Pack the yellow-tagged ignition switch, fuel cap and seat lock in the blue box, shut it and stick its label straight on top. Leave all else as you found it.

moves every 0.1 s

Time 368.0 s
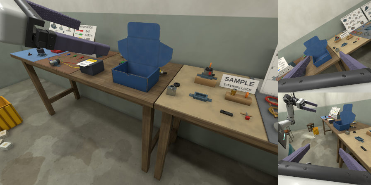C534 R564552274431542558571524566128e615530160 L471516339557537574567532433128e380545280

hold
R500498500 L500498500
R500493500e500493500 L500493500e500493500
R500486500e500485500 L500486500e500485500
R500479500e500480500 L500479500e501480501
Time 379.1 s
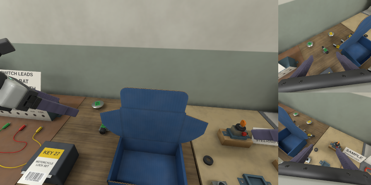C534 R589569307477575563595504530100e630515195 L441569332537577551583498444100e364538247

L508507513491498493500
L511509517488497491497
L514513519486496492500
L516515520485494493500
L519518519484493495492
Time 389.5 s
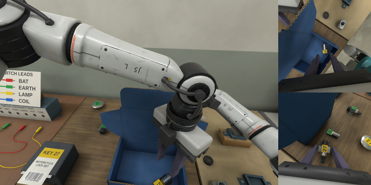C534 R533622342453587484469501595063e585570280 L521595297495600497553500415044e453506300

R500500501
hold
hold
R500500500500500500460
R500500500500500500460
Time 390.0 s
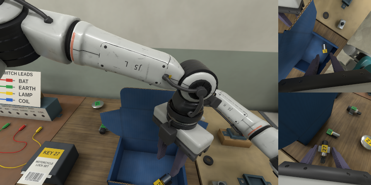C534 R533622342453587484470501595063e585569280 L521594297494600497553500415044e453506300

R500500500500500500460
R500500500500500500460
R500500500500500500475
hold
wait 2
R500498500
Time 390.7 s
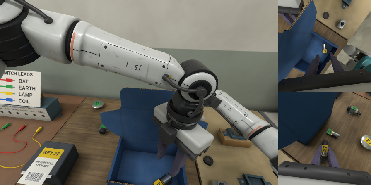C534 R533622342453587484469501595024e585569280 L521594297494600497553500415044e453506300

R500489500
R500478500
R500468500
R500465499
R500475500500500501500
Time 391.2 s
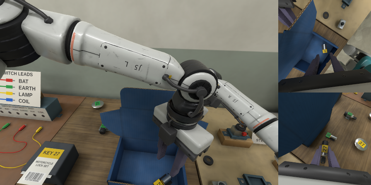C534 R533612342453587485470500595023e587565281 L521594297494600497553500415044e453506300

R500489500
hold
R500499500
hold
hold
R498491501501501501500 L494495501500500499500
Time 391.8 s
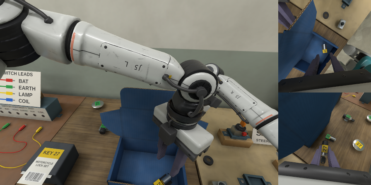C534 R533607342452586485470500595023e587564282 L521594297494600497553500415044e453506300

R496481503503503502500 L486489502501500497500
R492467505504505504500 L475481505503500495500e463484495
R489456506505506506500 L466474507504501494500
R488448506506508506500 L461470510504502494500
R487446504506509505500e504490502 L459469513503502494503
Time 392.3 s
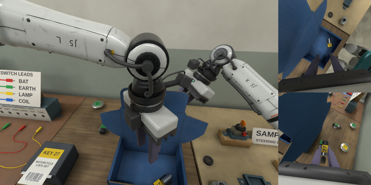C534 R528585345444583499482489598023e591560281 L504582301505600503552500414044e431500297

R486445501504508505500 L459469517503502494500
R486446499504508504500 L460470520503503495513
R486446496504509503500 L462471525503504495500
R486447493503509503500 L465473530503504495524
R485449488502509503500 L467477536502504496500e471509487
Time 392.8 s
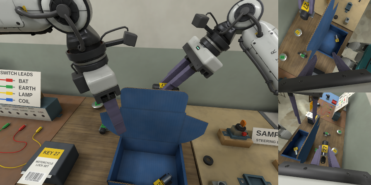C534 R520556342441579515499481598023e592551283 L484566315517598508546499411068e402503288

R483452484501510501500 L471482541502504496512
R482456478501510500500 L478488545503504495500
R479461472500510500500e500474501 L484495549503505495512e495508501
R477474467499511500500e501478499 L491503552503504495500e504512510
R476488463498512499500 L499510553503503495510e509517516
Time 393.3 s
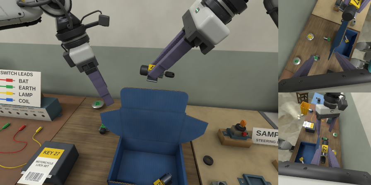C534 R509536328446579527520481596023e591538284 L474562341527596510538498408101e397509288

R476507463497511499500 L505519551504503494500e513516518
R478523465496510499500 L510525549504502493500
R482537472496509499500 L516530545504501493500
R485545478496508499500 L519534541503501494500
R488550483496506499500 L521537536503500494500
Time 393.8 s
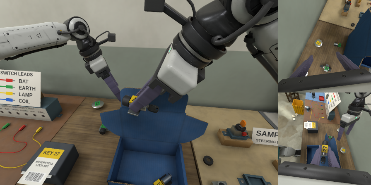C534 R498553312453582532536485592023e589542285 L481578366539591512535498406102e406520298

R491553487496505499500 L523540532504500493500
R493554490495504500500 L524542528504499493500
R494554492496503500500 L525544525504499493500
R495554494496503500500 L525544521504499493500
R496554495496503500500 L523543516504499493500
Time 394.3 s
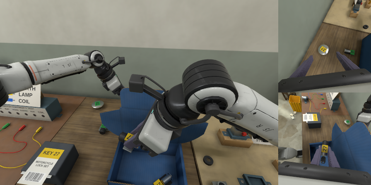C534 R494584307456585528543492590023e591559282 L493601379550585518535499406102e416535305

R498554497496502500500 L518535511503499495500
R498554497496502500500 L513524506502499496500
R499553498496502501500 L508512502
R499550498496502501500
R500542499 L502500500
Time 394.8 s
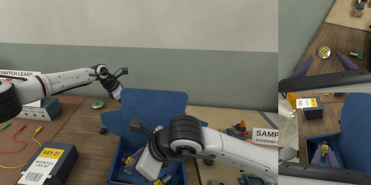C534 R494613306456587524546499589023e593575274 L498610381553582520536499407102e420543306

R500532499499501500500
R500521500
R500513500500500500516
R501506500
hold
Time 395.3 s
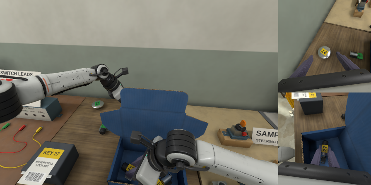C534 R494621306456587523547500588023e594580271 L498610382553582520536500407102e420543306

R500499500
hold
hold
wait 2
R500489500 L505507503
R500475500 L509515506
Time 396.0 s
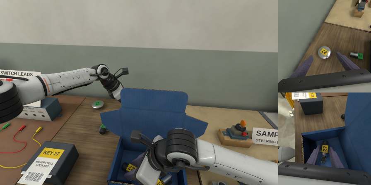C534 R494621306456587523547500588039e594579271 L498610382553582520536500407102e422544307

R500460500 L513521507501500500500
R500451500 L514523507
R499450500 L513520505
R500457500 L510514504
R500474500 L505507503
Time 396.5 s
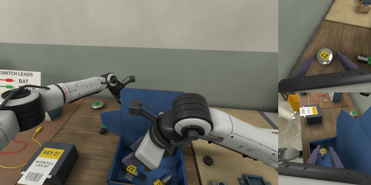C534 R494595306456587524547500588039e591567279 L505622385554582520536500407102e432551308

R500489500 L501503501500499500500
hold
hold
R500500500
L500499500500500500460
L500500500500500500460
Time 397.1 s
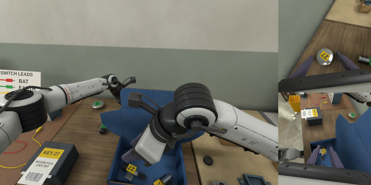C534 R494592306456587523547500588039e591565280 L506622385553582521536500407102e432551308

L500500500500500500460
L500500500500500500462
hold
hold
L500498500
L500489500
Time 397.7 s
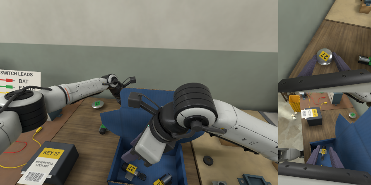C534 R494592306456587523547500588039e591565280 L505622385553582521536500407069e432551308

L500478500
L500467501e495478501
L500464500
L500474500
L500489499
